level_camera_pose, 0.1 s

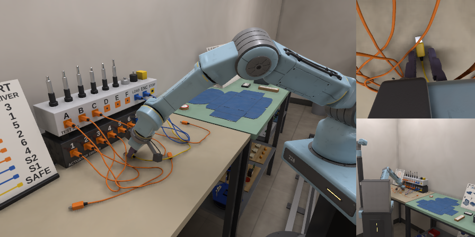R -161 441 675, -46 87 20, 41 0 91, 24. Base. Camera 1325, 0 41 91, 100 -1 0
R460610419454587520541500591024 B500500500

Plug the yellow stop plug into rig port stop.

R459612419454587520541500591024
